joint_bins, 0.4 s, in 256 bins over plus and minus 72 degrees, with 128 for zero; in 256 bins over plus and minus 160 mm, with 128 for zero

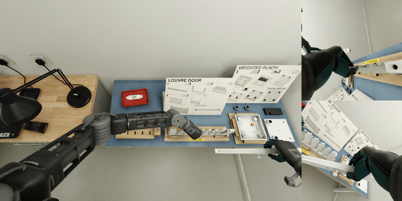R joints -55 62 35 115 61 -38 -7, 387 -513 1077, 5 -14 -99, 97 25 1, 18, tips 15 29 125, 24 62 126, 7 62 126, -10 44 56. L joints 41 4 -82 66 88 -33 -108, 424 -205 945, 44 -43 -79, 66 75 -5, 0, tips 15 -39 124, 16 -55 125, 6 -45 64, -10 -42 58. Torso joints 593. Base. Head 16 67. Camera 216 16 1733, 38 10 -92, 27 -96 0

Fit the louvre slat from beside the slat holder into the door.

128 128 128 128 128 128 128 7 128 128 128 128 128 128 128 128 128 128 128 128 127 127 129 124 130 127 123 0 128 128 128 128 128 128 128 128 128 128 128 128 128 128 128 128 128 128
